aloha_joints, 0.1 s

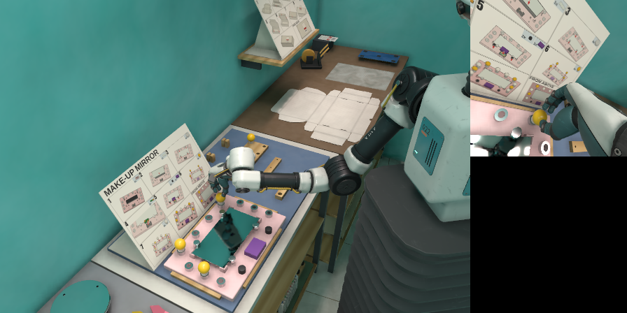R joints 21 7 78 -27 -78 56, 522 -372 108, -1 -4 -100, 54 -84 3, 20, tips 15 29 124, 24 63 125, 7 63 125, -10 40 66, -22 39 59. Torso joints 455. Base. Camera 574 659 1024, -8 -80 -60, -99 13 -3
[0.368, 0.115, 1.358, -0.467, -1.362, 0.982, 0.20, 0.015, 0.029, 0.124, 0.024, 0.063, 0.125, 0.007, 0.063, 0.125, -0.010, 0.040, 0.066, -0.022, 0.039, 0.059, 0.455, 0.000, 0.000, 0.000]

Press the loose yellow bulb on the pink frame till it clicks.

[0.369, 0.114, 1.351, -0.468, -1.357, 0.984, 0.13, 0.015, 0.032, 0.124, 0.024, 0.059, 0.125, 0.007, 0.060, 0.125, -0.010, 0.040, 0.065, -0.021, 0.039, 0.060, 0.455, 0.000, 0.000, 0.000]
